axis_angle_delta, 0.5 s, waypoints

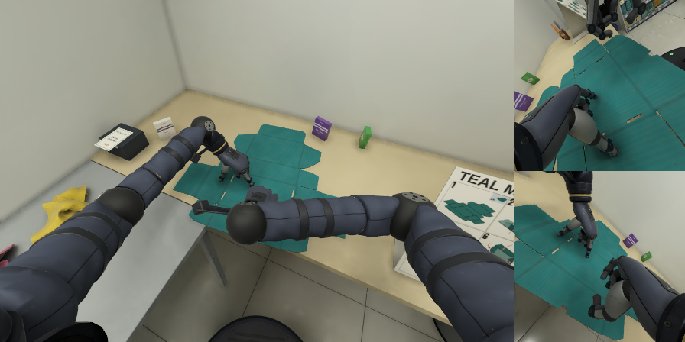R 426 44 82, 11 -1 -99, 98 -13 11, 20, tips 17 23 106, 17 71 108, 6 43 74, -10 40 66, -22 39 60. L 576 124 13, -6 1 -100, 18 98 0, 73, tips 16 14 123, 15 -105 124, 6 -44 74, -10 -40 66, -21 -39 60. Base. Head 6 49. Camera 127 8 603, 65 7 -75, 10 -99 0

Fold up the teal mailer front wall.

right position: -2.9 6.3 -5.9; rotation: -0.08 -0.13 -0.99 4.0; gripper: 1.9; thumb: 0.0 0.0 0.0; index: 0.0 0.0 0.0; middle: 0.0 0.0 0.1; ring: 0.0 0.0 0.0; little: 0.0 0.0 0.0
left position: -0.1 0.1 -0.5; rotation: 0.31 0.94 0.15 0.3; gripper: 7.1; thumb: -0.1 -0.3 0.1; index: 0.1 0.0 0.1; middle: 0.0 0.0 0.0; ring: 0.0 0.0 0.0; little: 0.0 0.0 0.0
base: 0.0 0.0 0.0
head: -0.1 -0.2
